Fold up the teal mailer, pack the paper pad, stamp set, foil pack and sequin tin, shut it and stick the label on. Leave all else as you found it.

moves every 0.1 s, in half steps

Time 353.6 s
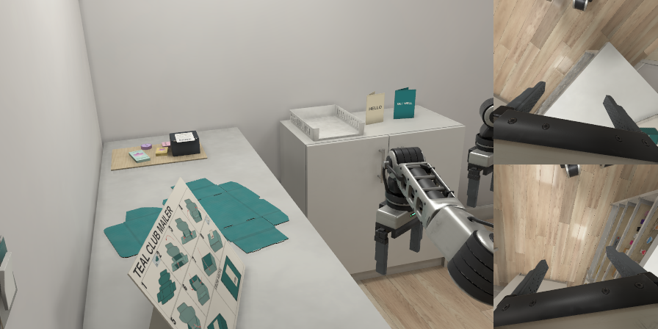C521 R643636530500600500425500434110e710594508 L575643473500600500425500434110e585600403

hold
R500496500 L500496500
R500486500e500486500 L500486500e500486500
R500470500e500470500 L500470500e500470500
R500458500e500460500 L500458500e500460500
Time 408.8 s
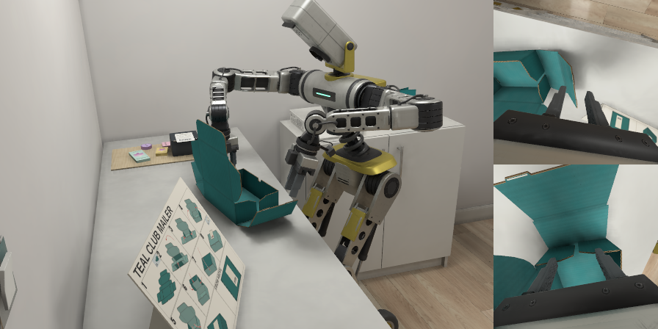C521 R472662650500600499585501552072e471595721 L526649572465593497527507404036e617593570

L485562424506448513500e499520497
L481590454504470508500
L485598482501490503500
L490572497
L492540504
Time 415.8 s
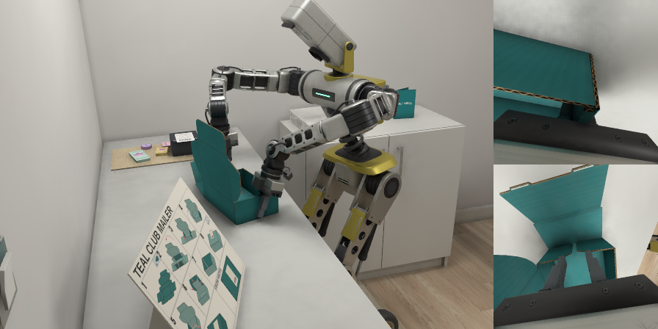C521 R472657652501600498588500547036e471593723 L501679599467592481550499413008e574594577

R491444548485552500500
R489458561483562501500e502478599
R486470569482564498500e509484604
R481476572482564498500
R476482570482564498500
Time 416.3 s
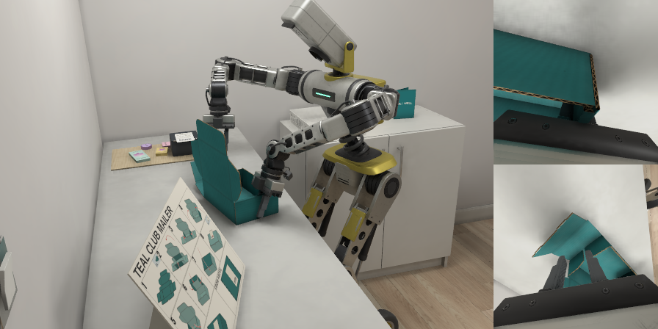C521 R467647670495598482599503490036e473589749 L501679599467593481550500413008e574595577

R468490567482564498500
R460498565484564499500
R452508558484564499500
R448520551482564498500
R449538536482562498500
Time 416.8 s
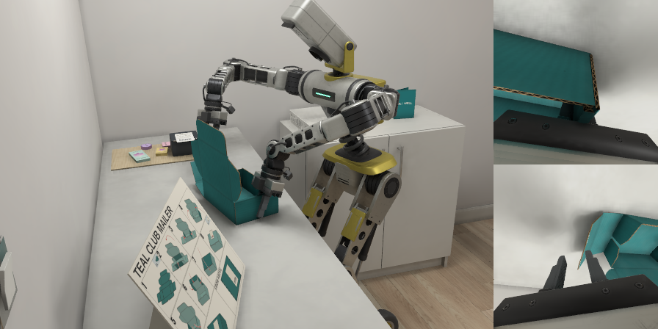C521 R455649686482594472576495435036e480594771 L501679599467593481550500413008e574595577

R454554519484560499500 L498502499
R469576505487550500500e498518499
R487590496491536501500e492516491
R498574493494518500500 Le500496500
R504548495
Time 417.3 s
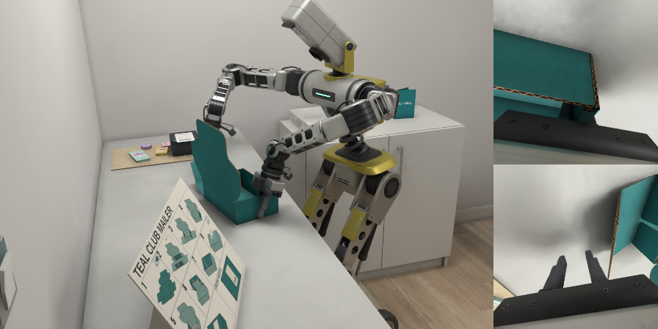C521 R450668686472592471550487414036e479600771 L501679599467592481550500413008e574594577

R503522499
R500508500
hold
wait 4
R503498499
hold
